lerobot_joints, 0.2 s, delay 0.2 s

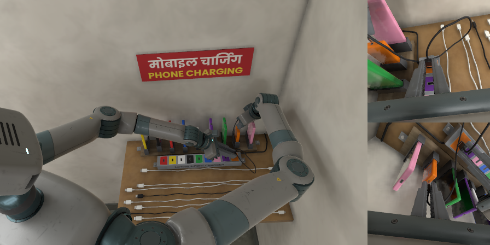R joints 71 38 -78 64 90 -62 -32, 795 -276 1011, 25 34 -91, -81 59 0, 8. L joints 66 -4 -104 59 58 -21 17, 694 -273 918, 36 -65 -67, -89 -45 -4, 15. Torso joints 888. Base. Camera -13 -384 1962, 59 29 -76, 38 -92 -6
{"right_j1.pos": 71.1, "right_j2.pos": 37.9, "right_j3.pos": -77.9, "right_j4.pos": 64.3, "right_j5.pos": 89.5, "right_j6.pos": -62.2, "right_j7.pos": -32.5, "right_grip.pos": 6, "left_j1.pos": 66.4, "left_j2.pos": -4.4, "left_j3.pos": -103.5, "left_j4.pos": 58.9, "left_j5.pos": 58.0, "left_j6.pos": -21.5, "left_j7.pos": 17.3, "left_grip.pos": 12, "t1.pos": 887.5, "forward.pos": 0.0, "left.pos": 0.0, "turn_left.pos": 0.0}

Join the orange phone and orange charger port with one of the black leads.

{"right_j1.pos": 70.1, "right_j2.pos": 37.3, "right_j3.pos": -77.9, "right_j4.pos": 63.3, "right_j5.pos": 89.1, "right_j6.pos": -61.3, "right_j7.pos": -33.1, "right_grip.pos": 0, "left_j1.pos": 66.2, "left_j2.pos": -5.3, "left_j3.pos": -105.7, "left_j4.pos": 56.2, "left_j5.pos": 62.1, "left_j6.pos": -19.0, "left_j7.pos": 14.6, "left_grip.pos": 0, "t1.pos": 887.7, "forward.pos": 0.0, "left.pos": 0.0, "turn_left.pos": 0.0}
